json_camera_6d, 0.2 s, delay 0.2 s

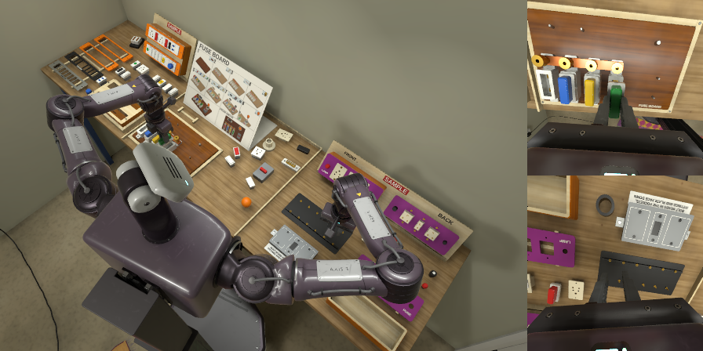R 239 184 1231, -1 53 84, -89 -38 23, 24. L -403 -151 1475, 0 54 84, 75 56 -36, 17. Base. Camera 1270, 0 -53 -85
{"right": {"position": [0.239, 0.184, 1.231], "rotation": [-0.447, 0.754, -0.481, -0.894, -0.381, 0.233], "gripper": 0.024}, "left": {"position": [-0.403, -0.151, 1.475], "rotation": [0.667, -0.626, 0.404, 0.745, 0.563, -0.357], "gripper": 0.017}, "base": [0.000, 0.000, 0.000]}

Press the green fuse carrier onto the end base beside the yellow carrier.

{"right": {"position": [0.240, 0.184, 1.231], "rotation": [-0.447, 0.754, -0.482, -0.895, -0.382, 0.233], "gripper": 0.024}, "left": {"position": [-0.405, -0.144, 1.486], "rotation": [0.667, -0.626, 0.404, 0.745, 0.566, -0.354], "gripper": 0.000}, "base": [0.000, 0.000, 0.000]}
